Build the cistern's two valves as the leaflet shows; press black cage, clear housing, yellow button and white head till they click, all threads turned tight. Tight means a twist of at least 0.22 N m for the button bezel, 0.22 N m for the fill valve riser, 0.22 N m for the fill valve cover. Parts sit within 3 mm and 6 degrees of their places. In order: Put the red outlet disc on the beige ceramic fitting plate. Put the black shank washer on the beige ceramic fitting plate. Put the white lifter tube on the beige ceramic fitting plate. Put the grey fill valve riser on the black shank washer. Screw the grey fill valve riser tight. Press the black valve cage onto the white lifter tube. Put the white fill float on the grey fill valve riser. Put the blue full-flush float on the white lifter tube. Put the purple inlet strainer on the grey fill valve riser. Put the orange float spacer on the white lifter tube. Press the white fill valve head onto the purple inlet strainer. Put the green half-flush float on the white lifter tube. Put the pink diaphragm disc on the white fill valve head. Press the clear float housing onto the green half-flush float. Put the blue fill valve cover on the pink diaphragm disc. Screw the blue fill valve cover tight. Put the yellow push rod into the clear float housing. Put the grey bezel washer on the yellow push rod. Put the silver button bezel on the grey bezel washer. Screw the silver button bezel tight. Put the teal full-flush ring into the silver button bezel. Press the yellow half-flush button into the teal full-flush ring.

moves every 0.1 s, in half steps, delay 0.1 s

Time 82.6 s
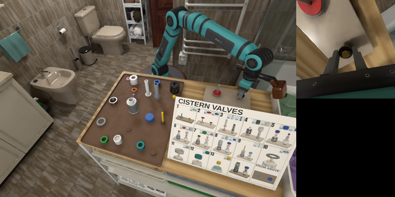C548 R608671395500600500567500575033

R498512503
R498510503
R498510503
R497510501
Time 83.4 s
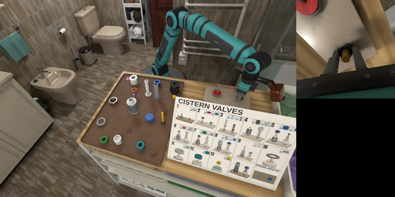C548 R608675395500600500567500575033

hold
hold
R496498502500500500512
hold
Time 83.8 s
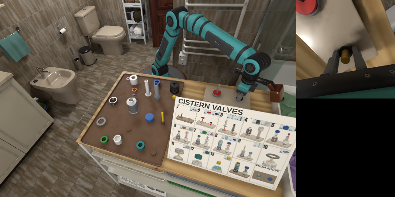C548 R608676395500600500567500575033

hold
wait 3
R499486502
R496474502
R488448504
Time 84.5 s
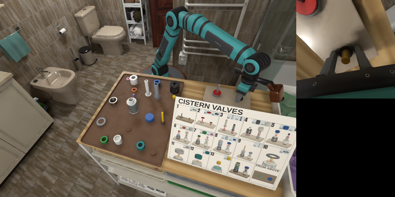C548 R608676395500600500567500575045

R475428506
R450412510
R427410517
R405416522
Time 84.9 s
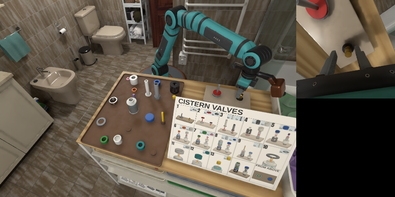C548 R603664396500600500567500575045

R391424526500500500494
R381438527
R377448527
R373456529
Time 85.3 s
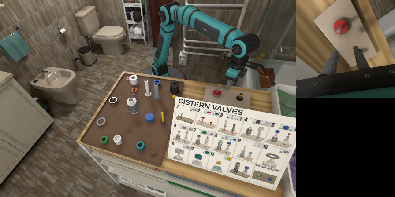C548 R585652400500600500567500575039

R371462528
R370470530
R370472530
R370478530
